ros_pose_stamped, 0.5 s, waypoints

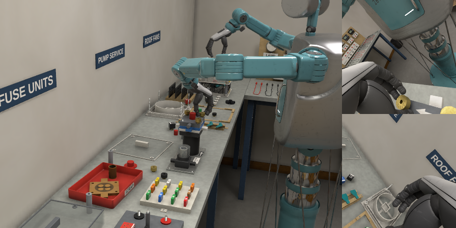R 473 -339 345, 0 0 -100, 97 26 0, 36, tips 14 21 124, 24 72 125, 6 73 125. L 452 122 177, 1 -1 -100, 65 76 0, 30, tips 16 -25 124, 24 -69 125, 6 -70 125. Base. Camera 190 1695 699, 23 -92 -32, -97 -26 4
right_pose: {position: {x: 0.4730, y: -0.3391, z: 0.3450}, orientation: {x: 0.609, y: 0.793, z: 0.001, w: 0.003}}
right_gripper: {position: 0.0361}
right_thumb: {thumb_x: 0.0145, thumb_y: 0.0215, thumb_z: 0.1241}
right_index: {index_x: 0.0238, index_y: 0.0725, index_z: 0.1251}
right_middle: {middle_x: 0.0063, middle_y: 0.0727, middle_z: 0.1253}
left_pose: {position: {x: 0.4523, y: 0.1216, z: 0.1774}, orientation: {x: 0.349, y: 0.937, z: -0.001, w: 0.008}}
left_gripper: {position: 0.0298}
left_thumb: {thumb_x: 0.0161, thumb_y: -0.0246, thumb_z: 0.1239}
left_index: {index_x: 0.0235, index_y: -0.0692, index_z: 0.1249}
left_middle: {middle_x: 0.0060, middle_y: -0.0698, middle_z: 0.1253}
base: {forward: 0.0000, left: 0.0000, turn_left: 0.000}

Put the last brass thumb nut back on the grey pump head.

right_pose: {position: {x: 0.4723, y: -0.3388, z: 0.3451}, orientation: {x: 0.609, y: 0.793, z: 0.003, w: -0.001}}
right_gripper: {position: 0.0360}
right_thumb: {thumb_x: 0.0146, thumb_y: 0.0212, thumb_z: 0.1241}
right_index: {index_x: 0.0237, index_y: 0.0715, index_z: 0.1251}
right_middle: {middle_x: 0.0063, middle_y: 0.0728, middle_z: 0.1253}
left_pose: {position: {x: 0.4600, y: 0.1355, z: 0.2262}, orientation: {x: 0.299, y: 0.954, z: 0.000, w: 0.009}}
left_gripper: {position: 0.0308}
left_thumb: {thumb_x: 0.0156, thumb_y: -0.0239, thumb_z: 0.1239}
left_middle: {middle_x: 0.0063, middle_y: -0.0704, middle_z: 0.1253}
